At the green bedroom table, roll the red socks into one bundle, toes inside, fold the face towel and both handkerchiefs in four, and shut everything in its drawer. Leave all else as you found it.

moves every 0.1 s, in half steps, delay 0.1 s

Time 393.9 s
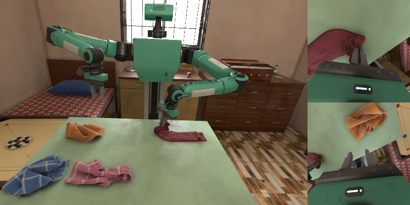C524 R428586459500600500406500534040e358514516 L517622455468593519428463559005e621564480

L522502486520490526500
L520506486520490524500
L518510488520490524500
L516514488520490526500
L514518490520488526500
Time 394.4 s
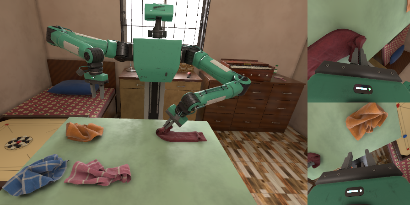C524 R428586459500600500406500534040e358514516 L522624451448580530434440545005e628571487

L512520494520488526500
L510518496518490524500
L506510498512494514500
hold
hold
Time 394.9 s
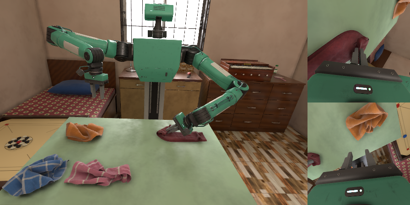C524 R429586459500600500406500534040e358514516 L524628449432564535443423530005e629578492

L500500502
hold
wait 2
L500500504
hold
L502500502
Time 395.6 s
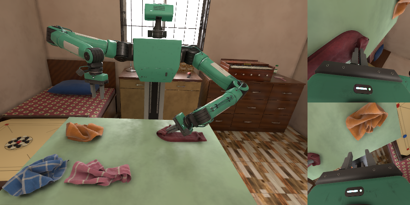C524 R428586459500600500406500534040e358514516 L524628450432565535443424530005e629578492

hold
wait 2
L498496504500500502510
L496492504500500502517
L494490504500500500500
L496488504500500498503
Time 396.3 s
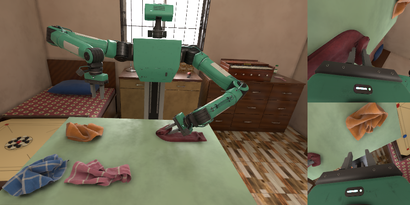C524 R428586459500600500406500534040e358514516 L524627450432564536443423530022e629578492

L508484498496500494500
L522476492492502490500
L530472488490502486500
L528472488490502484505
L512476494486502478500e498458480
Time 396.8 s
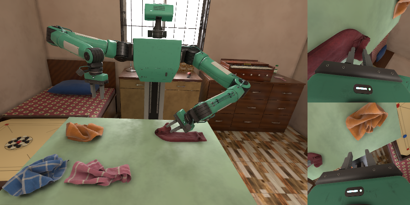C524 R428586459500600500406500534040e358514516 L527623448438571533438430534030e632572491

L494480504484504474500
L484482508482504470500
L484486510480504468504
L484488508480504468500
L484490510482506470500
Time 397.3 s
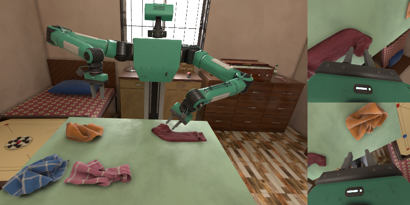C524 R428586459500600500406500534040e358514516 L525618449462590520423457547034e627561483

L484494510482506470500
L486498510482504470504
L486500508480504470500
L484502508480504470500e446470464
L484508508480504468500e442472464
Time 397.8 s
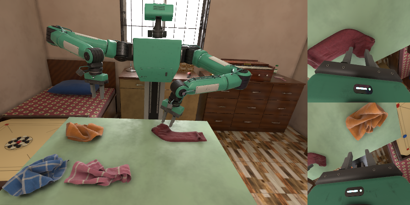C524 R428586459500600500406500534040e358514516 L521618450486599507418485555038e616554474

L484510508480504468504e438478466
L486512510482504470500e436486470
L488510508482504472500e438486474
L492506506488502482500
hold
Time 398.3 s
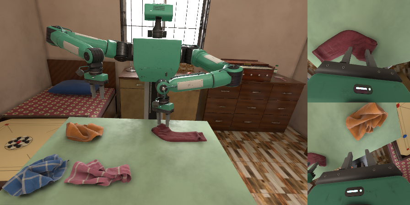C524 R428586459500600500406500534040e358514516 L517621452513599490420516557042e601549467

hold
hold
hold
L494512518500508500504
L486528534500514500507
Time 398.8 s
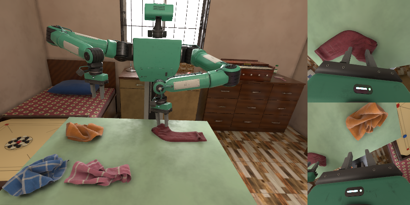C524 R428586459500600500406500534040e358514516 L517622453514598489421517559046e600550467

L482536542500518500500
L482534538500516500500
L488528524500510500500
L496524510
L502522502
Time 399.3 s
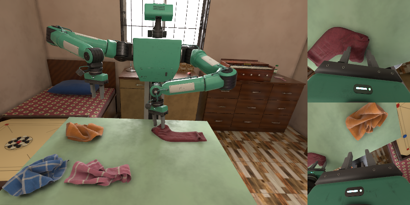C524 R428586459500600500406500534040e358514516 L513630460513598488428518567049e596555467

R502498502 L504520502500500500495
L504512500498500498500
L504504498496500498493
L506504496496500496500
L508502496496500496495
